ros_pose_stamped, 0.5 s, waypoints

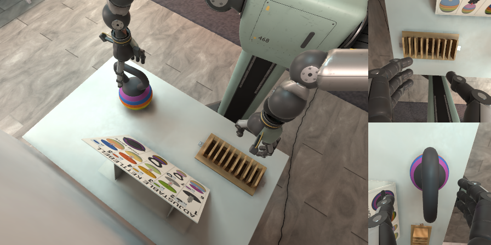R 335 -470 232, -1 -1 -100, -100 -2 1, 115, tips 0 -75 145, 23 58 147, 0 58 146, -23 58 147. L 434 32 274, 0 1 -100, -19 -98 -1, 60, tips 0 40 145, 23 -38 146, 0 -38 146, -23 -37 146. Base. Camera 761 -92 899, -42 -13 -90, -41 91 6
right_pose: {position: {x: 0.3351, y: -0.4703, z: 0.2317}, orientation: {x: 0.714, y: -0.700, z: -0.001, w: 0.006}}
right_gripper: {position: 0.1152}
right_thumb: {thumb_x: 0.0000, thumb_y: -0.0753, thumb_z: 0.1449}
right_index: {index_x: 0.0230, index_y: 0.0577, index_z: 0.1467}
right_middle: {middle_x: 0.0000, middle_y: 0.0576, middle_z: 0.1464}
right_ring: {ring_x: -0.0230, ring_y: 0.0576, ring_z: 0.1465}
left_pose: {position: {x: 0.4339, y: 0.0322, z: 0.2743}, orientation: {x: -0.995, y: 0.097, z: 0.001, w: 0.004}}
left_gripper: {position: 0.0597}
left_thumb: {thumb_x: 0.0000, thumb_y: 0.0395, thumb_z: 0.1445}
left_index: {index_x: 0.0230, index_y: -0.0380, index_z: 0.1464}
left_middle: {middle_x: 0.0000, middle_y: -0.0379, middle_z: 0.1462}
left_ring: {ring_x: -0.0230, ring_y: -0.0373, ring_z: 0.1462}
base: {forward: 0.0000, left: 0.0000, turn_left: 0.000}

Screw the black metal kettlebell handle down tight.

right_pose: {position: {x: 0.3352, y: -0.4703, z: 0.2321}, orientation: {x: 0.715, y: -0.699, z: -0.004, w: 0.008}}
right_gripper: {position: 0.0389}
right_thumb: {thumb_x: 0.0000, thumb_y: -0.0274, thumb_z: 0.1517}
right_index: {index_x: 0.0230, index_y: 0.0245, index_z: 0.1478}
right_middle: {middle_x: 0.0000, middle_y: 0.0246, middle_z: 0.1475}
right_ring: {ring_x: -0.0230, ring_y: 0.0246, ring_z: 0.1476}
left_pose: {position: {x: 0.4338, y: 0.0325, z: 0.2744}, orientation: {x: -0.995, y: 0.097, z: 0.001, w: 0.005}}
left_gripper: {position: 0.0604}
left_thumb: {thumb_x: 0.0000, thumb_y: 0.0399, thumb_z: 0.1445}
left_index: {index_x: 0.0230, index_y: -0.0384, index_z: 0.1464}
left_middle: {middle_x: 0.0000, middle_y: -0.0382, middle_z: 0.1462}
left_ring: {ring_x: -0.0230, ring_y: -0.0377, ring_z: 0.1463}
base: {forward: 0.0001, left: -0.0003, turn_left: 0.000}
